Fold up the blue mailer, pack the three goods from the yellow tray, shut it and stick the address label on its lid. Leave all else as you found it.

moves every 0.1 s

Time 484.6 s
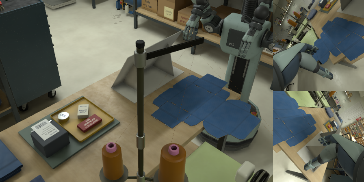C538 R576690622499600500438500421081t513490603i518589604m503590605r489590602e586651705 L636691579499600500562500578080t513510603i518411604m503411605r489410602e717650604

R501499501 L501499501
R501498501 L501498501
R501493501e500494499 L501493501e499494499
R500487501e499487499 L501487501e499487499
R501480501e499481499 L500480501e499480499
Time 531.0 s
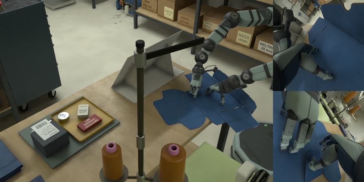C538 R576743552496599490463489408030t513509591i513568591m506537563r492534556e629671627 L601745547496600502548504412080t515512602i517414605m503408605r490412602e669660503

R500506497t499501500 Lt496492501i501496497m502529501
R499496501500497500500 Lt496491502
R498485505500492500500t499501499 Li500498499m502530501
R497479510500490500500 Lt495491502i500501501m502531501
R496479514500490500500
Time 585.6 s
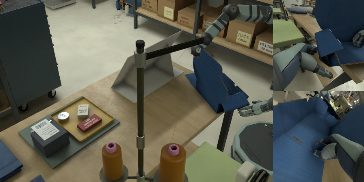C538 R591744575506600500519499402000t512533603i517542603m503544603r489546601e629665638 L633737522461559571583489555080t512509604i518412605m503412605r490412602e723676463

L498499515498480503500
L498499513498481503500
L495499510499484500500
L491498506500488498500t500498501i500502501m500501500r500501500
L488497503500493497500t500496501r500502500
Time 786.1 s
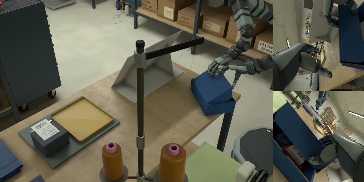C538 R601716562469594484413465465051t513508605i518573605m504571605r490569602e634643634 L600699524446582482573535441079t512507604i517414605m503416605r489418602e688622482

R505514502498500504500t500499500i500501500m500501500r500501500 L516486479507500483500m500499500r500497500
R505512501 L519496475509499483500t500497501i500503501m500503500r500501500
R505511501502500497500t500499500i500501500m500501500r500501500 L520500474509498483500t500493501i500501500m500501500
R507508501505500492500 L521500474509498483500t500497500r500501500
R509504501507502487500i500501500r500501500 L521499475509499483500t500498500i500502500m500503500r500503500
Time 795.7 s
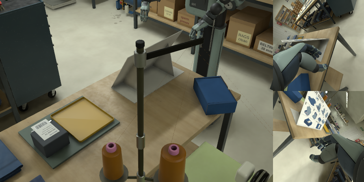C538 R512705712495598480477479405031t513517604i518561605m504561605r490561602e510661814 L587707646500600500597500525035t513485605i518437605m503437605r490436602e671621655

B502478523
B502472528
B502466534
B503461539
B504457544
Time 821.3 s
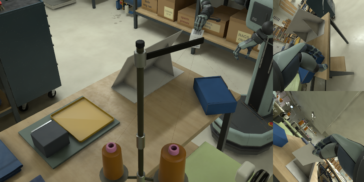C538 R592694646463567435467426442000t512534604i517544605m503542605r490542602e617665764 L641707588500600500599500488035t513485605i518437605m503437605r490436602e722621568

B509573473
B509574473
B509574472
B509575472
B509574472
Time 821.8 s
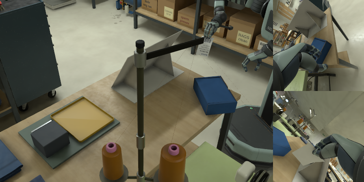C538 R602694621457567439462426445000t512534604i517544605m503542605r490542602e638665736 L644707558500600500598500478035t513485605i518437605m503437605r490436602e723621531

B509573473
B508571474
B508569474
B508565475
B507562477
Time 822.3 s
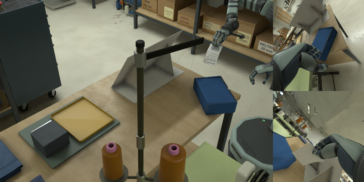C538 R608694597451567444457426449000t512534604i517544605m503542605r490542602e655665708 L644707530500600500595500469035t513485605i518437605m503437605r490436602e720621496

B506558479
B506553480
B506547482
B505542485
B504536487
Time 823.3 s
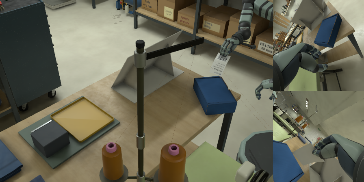C538 R612694574447567448452426453000t512534604i517544605m503542605r490542602e670665677 L642707504500600500592500460035t513485605i518437605m503437605r490436602e714621460

hold
hold
hold
hold
R498502490500507501500 L482503507500507500500
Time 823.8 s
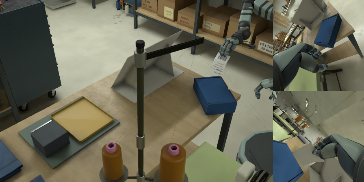C538 R612694574446567449452425454000t512534604i517544605m503542605r490542602e670665677 L641707505500600500592500460035t513485605i518437605m503437605r490436602e713621460

R494505482499514502500 L461507516500514500500
R491508477499517502500 L449510521500518500500
R491508478499517501500 L451509521501518501500
R495506481500515501500e464530454 L460506518501515501500
R498503484500513502500e471540451 L469504515501512501500
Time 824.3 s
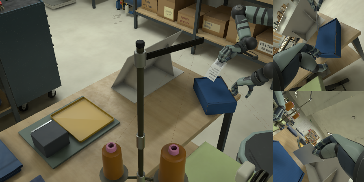C538 R607698564432564465443424469000t512534604i517544605m503542605r490542602e651673659 L618711515500600501576500435035t513485605i518437605m503437605r490436602e691625468

R499503486500511501500e475545446 L472503514500511501500
R500505486499509501500e490560453 L471504513500511501500
R498504492500507500500e506566470 L470505513500511501500
R498502501e511544488 L471505513500511501500
R500500504500502501500 L479503511500508500500
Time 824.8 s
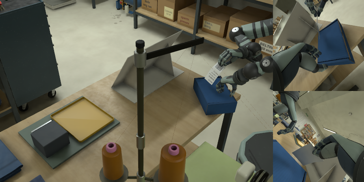C538 R605699560428564473440423477000t512534604i517544605m503542605r490542602e647699640 L602714522499600501562501422035t513485605i518437605m503437605r490436602e677632477

L491500506500504500500
hold
hold
hold
hold
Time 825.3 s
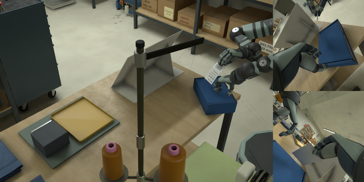C538 R605699560428564473441423477000t512534604i517544605m503542605r490542602e648700641 L601714523499600501560501420035t513485605i518437605m503437605r490436602e675633479

L500500500
R503499500 L500500499
hold
R503499500
hold
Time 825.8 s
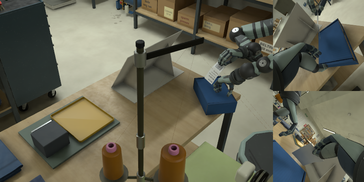C538 R606699560428564473441423477000t512534604i517544605m503542605r490542602e648700640 L601714522499600501561501420035t513485605i518437605m503437605r490436602e675633479

hold
R502500499 L491501505500503500500
R501500499 L483502508500506500500
L486502507500506500500
R501499501500501500500
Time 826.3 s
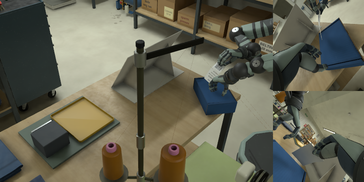C538 R605700560428564473441423477000t512534604i517544605m503542605r490542602e648700641 L596715524500600501556501417035t513485605i518437605m503437605r490436602e670637482

L501499501
hold
hold
R501500499 L496501502500501501500
L491502504500503500500
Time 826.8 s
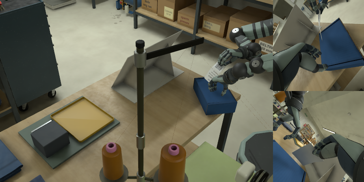C538 R605699560428564473441423478000t512534604i517544605m503542605r490542602e648700640 L595715525499600501554502416035t513485605i518437605m503437605r490436602e670637483

L493501503500503500500
hold
hold
hold
hold
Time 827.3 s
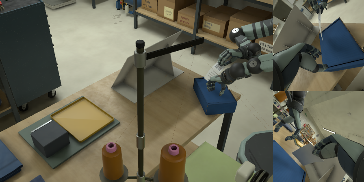C538 R605699560428564473441423477000t512534604i517544605m503542605r490542602e648700640 L593715526499600501553501415035t513485605i518437605m503437605r490436602e668639484

R501500499 L498500502500501500500
L496500503
L498500502500501500500
hold
hold
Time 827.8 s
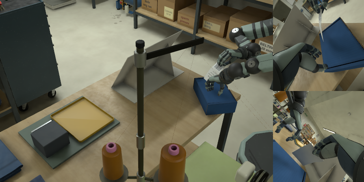C538 R605700560428564473441423477000t512534604i517544605m503542605r490542602e648700640 L592716526499600501552501414035t513485605i518437605m503437605r490436602e667640485

hold
hold
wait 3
R502500499 L500500501500501500500
R501500499500501500500 L499500502
hold
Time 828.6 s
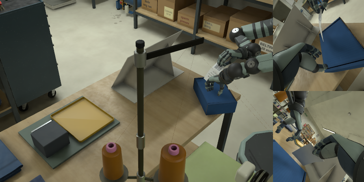C538 R605700560428564473441423477000t512534604i517544605m503542605r490542602e647700639 L592716526499600501551501414035t513485605i518437605m503437605r490436602e667640485

hold
hold
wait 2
R502499499 L500499500
hold
R502499499
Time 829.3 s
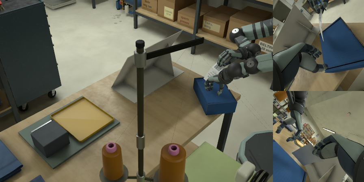C538 R604700559427564474440423478000t512534604i517544605m503542605r490542602e647701639 L591716527499600501551501414035t513485605i518437605m503437605r490436602e667641486

hold
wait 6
R502499499
R501499497 L501499498 B499500497
R500499495500499501500 L501499495 B498501494
R499499493500498501500 L500499492500498500500 B496502491
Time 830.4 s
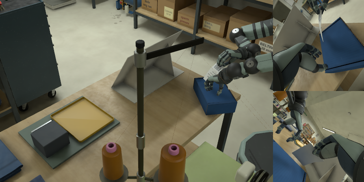C538 R604700559427563474440423478000t512534604i517544605m503542605r490542602e648700639 L591716527499600501550501414035t513485605i518437605m503437605r490436602e667641486

R499499491499498500500e500496506 L500499490500497500500 B495503489
R498499489499497500500e501497506 L500499487500497501500 B494503486
R497499487500497500500 L500499485500497501500 B494503484
R495499486500496500500 L499499483500496500500 B493503482
R495499484500495500500 L498499482500496500500 B492504480
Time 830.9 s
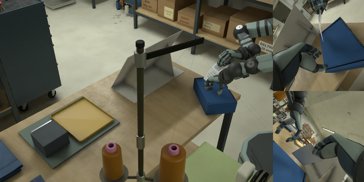C538 R604700559427563474440423478000t512534604i517544605m503542605r490542602e655698645 L591716526499600501551502414035t513485605i518437605m503437605r490436602e667641485

R495499483500495500500 L499499481500496500500 B491505478
R495499481500495501500 L500499480500496500500 B491505477
R494499480500495501500 L499499478500495500500 B490505476
R493500480500495500500e498505492 L498500478500495500500 B490505476
R493499481499495500500 L498500479500495500500 B490505476
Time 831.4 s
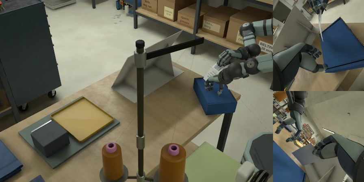C538 R604700559427563474441423478000t512534604i517544605m503542605r490542602e666697648 L591716526499600502551502414035t513485605i518437605m503437605r490436602e667641485

R494500481499495500500 L499499479500495500500 B491505477
R494499482500495500500 L498499479500495500500 B491504477
R494499483500496500500 L498499480500496500500 B491504478
R494499485500496500500 L499499483500496500500 B492504480
R495499486500496500500 L500499485500496500500 B493504482
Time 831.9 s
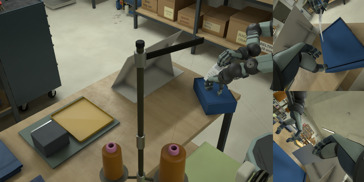C538 R604700559427563474440423478000t512534604i517544605m503542605r490542602e675698647 L591716526499600502551502414035t513485605i518437605m503437605r490436602e667642485

R495499487500496501500 L500500486500497500500 B493504483
R496500489500497501500e498504491 L499500487500497501500 B494503485
R498500492500498500500 L500498490 B495502488
R499499494 L500498493499498500500 B497501492
R498500497500499500500 L500499496 B498501495
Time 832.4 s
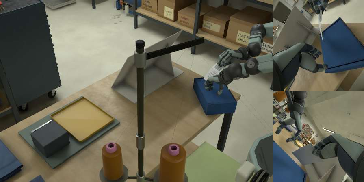C538 R605700559427563474440423478000t512534604i517544605m503542605r490542602e680698645 L591716526499600502550502414035t513485605i518437605m503437605r490436602e667641485

B499501497
hold
hold
hold
hold
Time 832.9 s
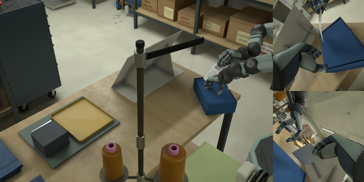C538 R604700559427563474441423478000t512534604i517544605m503542605r490542602e681698645 L591716526499600501551501414035t513485605i518437605m503437605r490436602e667641485

R500504492500507501500
R500510484499514501500
R500515481500515501500
R500517486500513501500e490500461
R502521493500508501500e496505473
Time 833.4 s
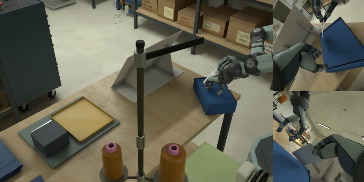C538 R603705553423562487439422490000t512534604i517544605m503542605r490542602e675698630 L591716526499600501551501414035t513485605i518437605m503437605r490436602e667641485

R503523499e501509487
R504522503e503510495
R505518502e504509497
R507515501
R508513501 L501500503t500498500i500502500m500502500r500502500
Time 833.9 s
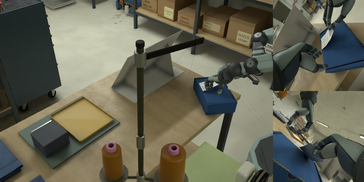C538 R604715553422562489439421492000t512534604i517544605m503542605r490542602e676702626 L591716527499600501550501414035t513485605i518437605m503437605r490436602e667641485

R509513502 L498504518500502500500t500496500m500501500
R508513502 L495508535500504500500t500491498i500505499m500502499r500504500
R507513503 L494512545500505500500t500498500i500502500m500502500
R507512502 L494512545500504500500t500497500i500502500m500501500
L496512539500503501500t500493499i500504500m500502500
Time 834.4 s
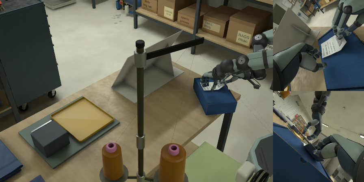C538 R607722553422562489439421492000t512534604i517544605m503542605r490542602e677704625 L589720540500600501546501411027t513479604i518441605m503439605r490440602e662647496

R503501500 L498512530500502501500t500501500i500501500m500502500
L499513520
L500513513
L502513507i500499500
L503511503
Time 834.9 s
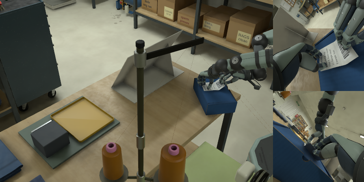C538 R608723553422562489439421492000t512533604i517544605m503542605r490542602e677704625 L587727553499600501544502410026t513480604i518442605m503441605r490441602e659652503

L503509500
L503508499
hold
Lt500497500i500501500
Lt501493499i500503500m500501500
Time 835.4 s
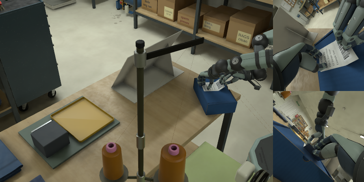C538 R608724553422562489439421491000t513533604i517543604m503542605r490542602e677704624 L588727553499600502544502410026t512481604i518441605m503441605r490441602e659653503

Lt501489498i500505499m500502500
L501500501500500500500
Li500505499m500502500
hold
R502499501
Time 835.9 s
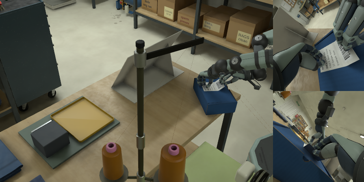C538 R608723553422562489439421492000t513533604i517543604m503542605r490542602e677704625 L587727553499600502544502410012t513470602i518447604m503444604r490441602e659653503

hold
L502499501
hold
L501499501
hold
Rt500504499r500499499
Rt500501500i500499500m500499500r500499500 Lt500503501i500498500m500499500
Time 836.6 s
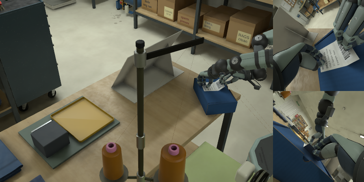C538 R608723553422562489439421492000t512533604i517543604m503542605r490542602e677704624 L587727553499600502544502410011t513470602i518447604m503444605r490441602e659653503

R502500500t500499500i500501500m500501500r500501500 Lt499508502i500495501m500497500r500499500
Lt499511502i500493501m500495500
R502501499t500501500i500500499m500499500r501500500 Lt499509502m500496501
Rt500501500i500501500m500499500r500501500 Lt500506501r500499500
R503500499t500499500i500502500m500502500r500502500 Lt500505500
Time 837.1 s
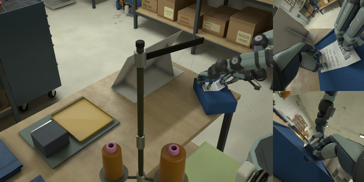C538 R608724553422562489439421492000t512532605i517544604m503543606r490543602e677705624 L587727553499600502544502410028t512480605i518440605m503440605r490439602e659653503

R506500500t501494499i500505500m500506499r500505500
R511500501500500499500t501498500i500501501m500504500r500503500 Lt500501500
R513498502500500498500t501496499i500504501m500505500r500505500
R513497502500500498500t501497499m500504500r500505500 Lt500499500
R513498503t500493499i500507500m500507500r500507500
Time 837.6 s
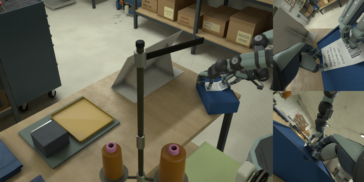C538 R612724553423563489437423492010t513526604i517548605m503549605r490549602e677704624 L587727553499600502544502410030t513483604i518440605m504440605r490439602e659652503

R513496502501500499500t500496500i500504500m500503500r500503500 L502499500t499501500i500498500m500498500r500498500
R510486501501500498500t500494500i500506500m501504500r499505500 L502496499t499502500i500497500m500497499r500497500
R505475503500500496500t500495500i500505500m501503500e496489508 L505493498500500500500t499503500r500498500
R497468512500500496500t500491500i500507500m500506500r500507500e498487524 L514493501t500502500m500499500
R489466523501500495500t499494500i500503500m500503500r500503500e505492539 L523497505
